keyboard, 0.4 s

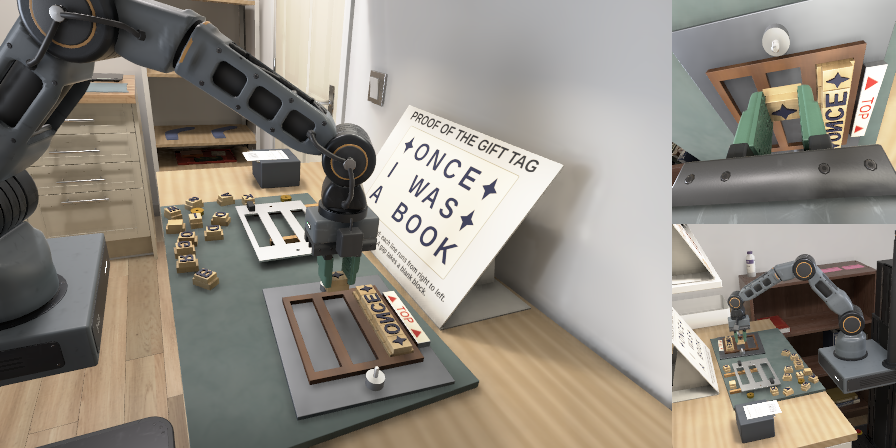R 28 344 517, 0 100 -1, 95 0 31, 27. Base. Camera 421, 4 45 89, 100 -8 0

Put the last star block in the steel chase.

> d1 f19 w1 x9
